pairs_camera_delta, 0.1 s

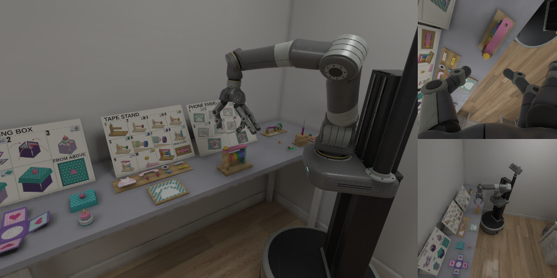R 91 -58 1016, -8 93 36, 86 25 -44, 71, tips 0 -48 175, 30 124 157, 0 46 177, -30 125 157. Base. Camera 583, -1 -92 -39

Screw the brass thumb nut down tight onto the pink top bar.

position x=+0 y=-1 z=+0 rotation rx=+0.1 ry=-0.1 rz=+0.1 grip=-1 thumb thumb_x=+0 thumb_y=+1 thumb_z=-1 index index_x=+0 index_y=+0 index_z=+0 middle middle_x=+0 middle_y=+0 middle_z=+0 ring ring_x=+0 ring_y=+0 ring_z=+0 | base forward=+0 left=+0 turn_left=+0.0
